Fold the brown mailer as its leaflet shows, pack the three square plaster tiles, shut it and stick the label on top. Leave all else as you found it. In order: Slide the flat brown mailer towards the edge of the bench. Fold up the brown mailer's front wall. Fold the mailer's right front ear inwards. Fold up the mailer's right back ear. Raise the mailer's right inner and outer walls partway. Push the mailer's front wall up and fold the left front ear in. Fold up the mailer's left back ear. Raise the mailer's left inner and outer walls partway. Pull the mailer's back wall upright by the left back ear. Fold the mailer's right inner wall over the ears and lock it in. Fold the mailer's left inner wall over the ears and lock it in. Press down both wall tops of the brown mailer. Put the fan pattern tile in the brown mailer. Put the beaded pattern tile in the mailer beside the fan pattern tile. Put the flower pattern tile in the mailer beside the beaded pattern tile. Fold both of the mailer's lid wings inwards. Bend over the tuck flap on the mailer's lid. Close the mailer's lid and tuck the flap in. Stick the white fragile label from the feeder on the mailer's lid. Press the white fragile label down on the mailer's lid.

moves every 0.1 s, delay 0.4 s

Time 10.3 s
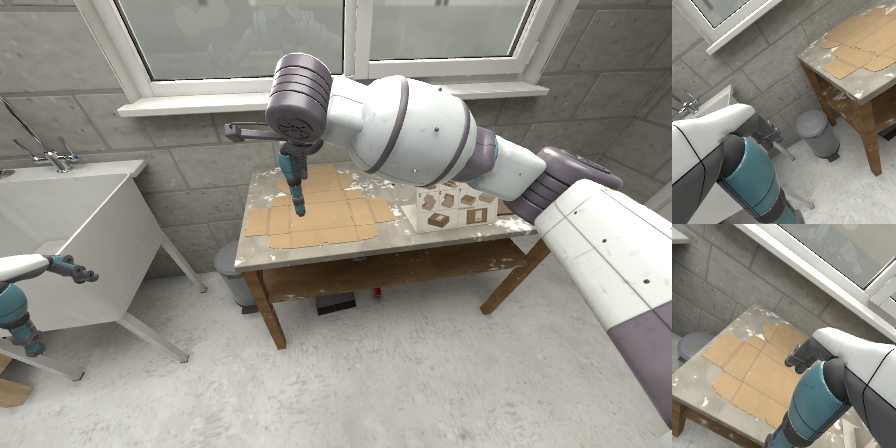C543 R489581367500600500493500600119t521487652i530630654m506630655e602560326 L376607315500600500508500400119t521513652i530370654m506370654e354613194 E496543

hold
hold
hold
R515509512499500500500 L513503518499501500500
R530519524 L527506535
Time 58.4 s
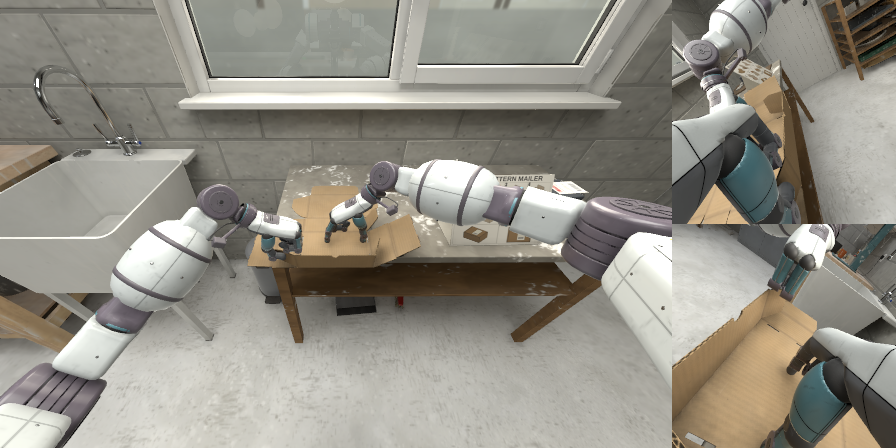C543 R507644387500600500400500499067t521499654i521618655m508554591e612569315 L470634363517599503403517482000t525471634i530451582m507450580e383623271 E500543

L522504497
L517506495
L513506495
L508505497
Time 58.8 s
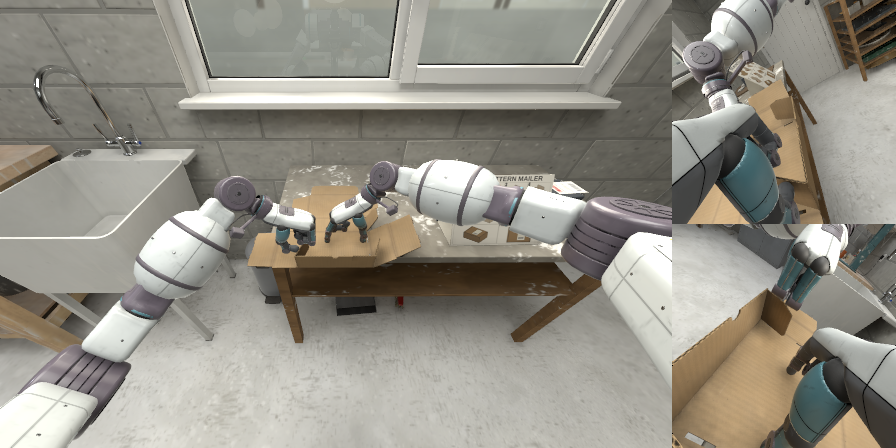C543 R507644387500600500400500499067t521499654i521618655m508554591e612569315 L480632366517599503403517482001t524471634i530448580m507450580e389624276 E500543

L502503500
L491499505
L482496510
L476496510
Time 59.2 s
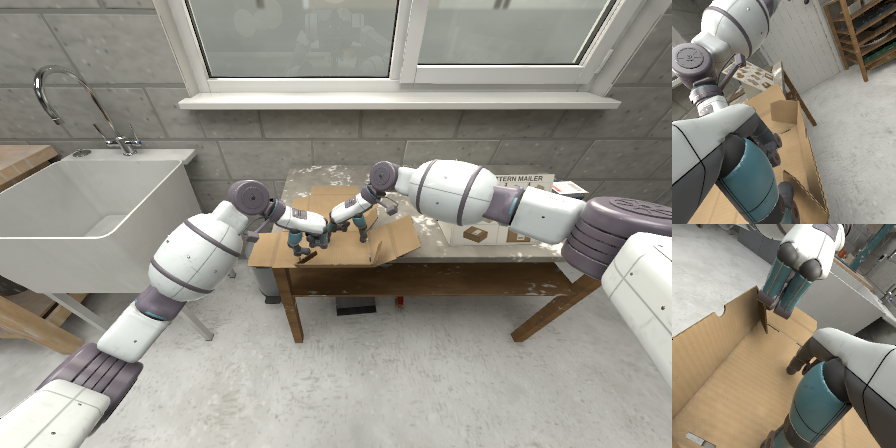C543 R507644387500600500400500499067t521499654i521618655m508554591e612569315 L487634364517599503403517482001t524470633i530448580m507450580e392626276 E500543

L475499506
L475502501
L477504498
L481506495
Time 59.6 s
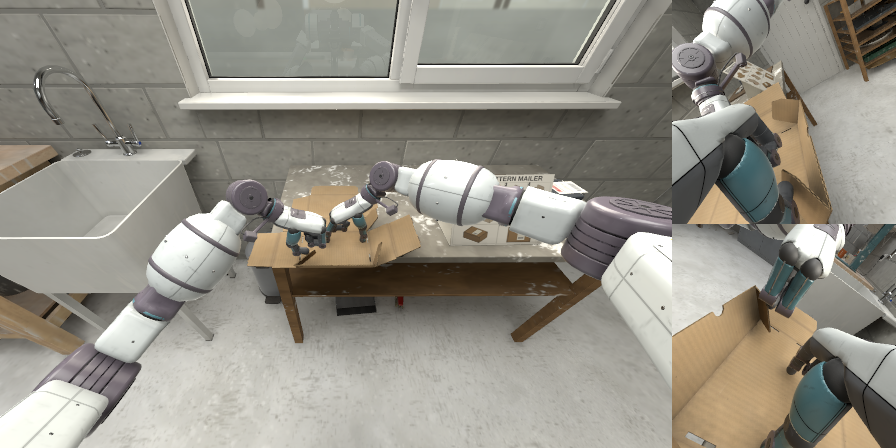C543 R507644387500600500400500499067t521499654i521618655m508554591e612569315 L482633366517599503403517482000t524470633i530448580m507450580e389624276 E500543

L483507496
L482506512499503503500
L478504531499507507500
L477502543499509509500
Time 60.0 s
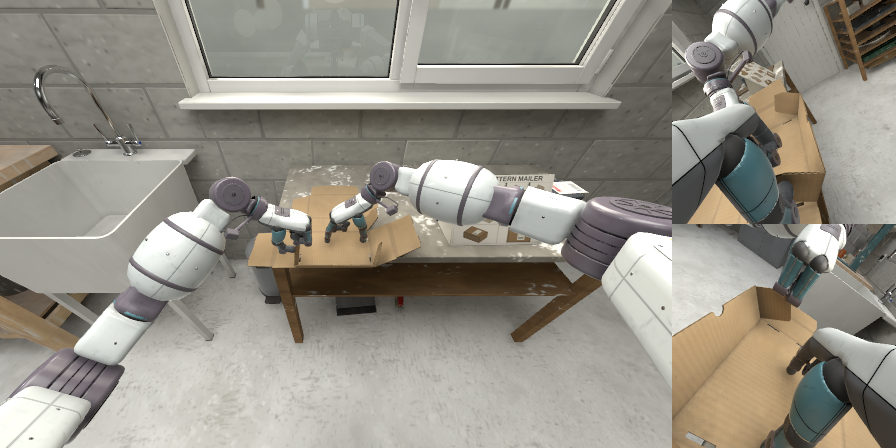C543 R507644387500600500400500499067t521499654i521618655m508554591e612569315 L473633365517599503403517482000t524470633i530448580m507450580e383623272 E500543

L477504544499508509500
L480505544499507509500
L483507544499506509500
L491512545499504510500
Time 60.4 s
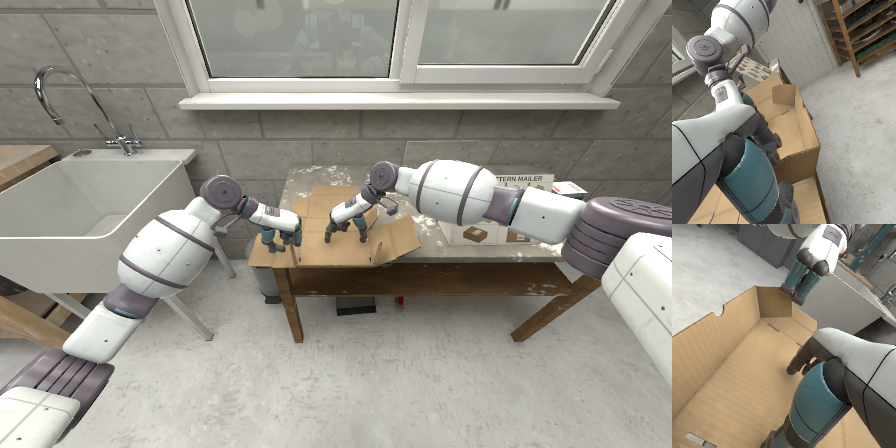C543 R507644388500600500400500499067t520499654i521618655m508554591e612569315 L464635371511599502401511488000t524470633i530448580m507450580e384617279 E500543

L498517545500502510500
L504520545501501510500
L504520542501500510500
L503514528
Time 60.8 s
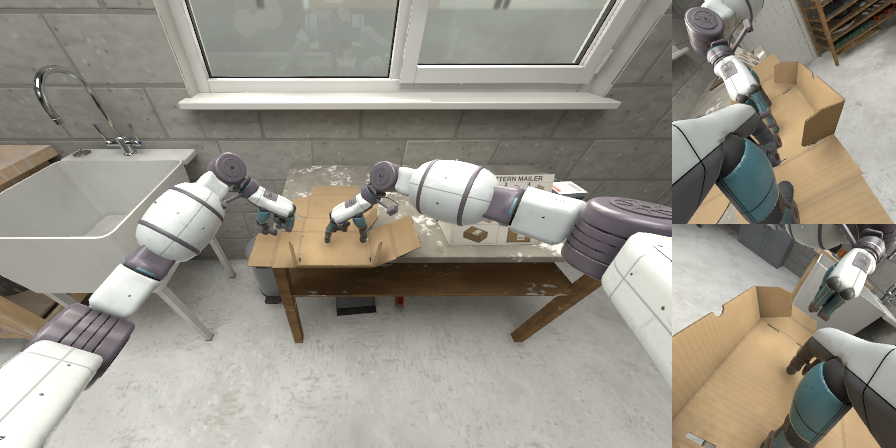C543 R507644388500600500400500499067t521499654i521618655m508554591e612569315 L455637389500600499400500498000t524470633i530448580m507450580e391608295 E500543

hold
hold
L500501501501500501500
L500504502
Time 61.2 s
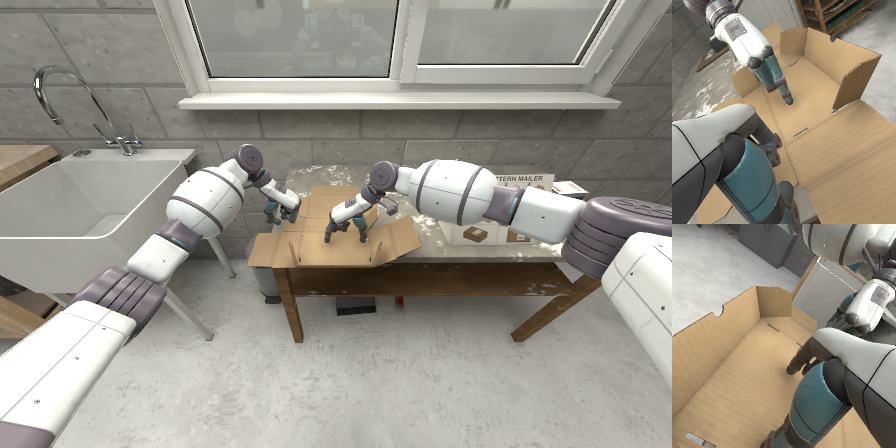C543 R507644387500600500400500499067t521499654i521618655m508554591e612569315 L455644405487599498401487499000t524470633i530448580m507450580e403601307 E500543

L500511502
L499518502
L499519501
L500514501
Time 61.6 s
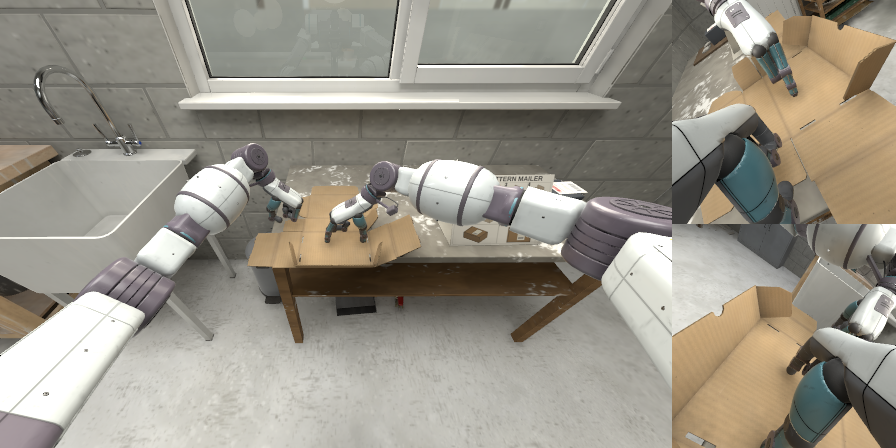C543 R507644388500600500400500499067t521499654i521618655m508554591e612569315 L456644407486599500401486499000t524470633i530448580m507450580e403601307 E500543

L500508501
hold
hold
L505504502
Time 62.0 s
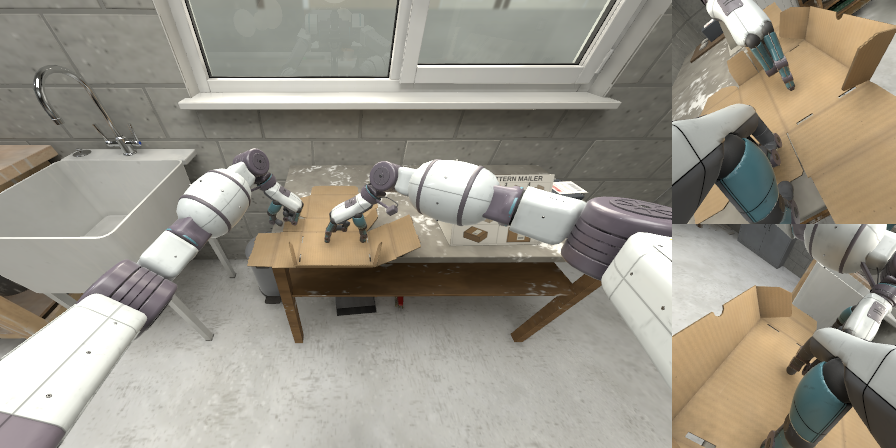C543 R507644387500600500400500499067t521499654i521618655m508554591e612569315 L455650407486599499401486499000t524470633i530448580m507450580e404603306 E500543

L510504502
L512504502
L511503501
L510501501
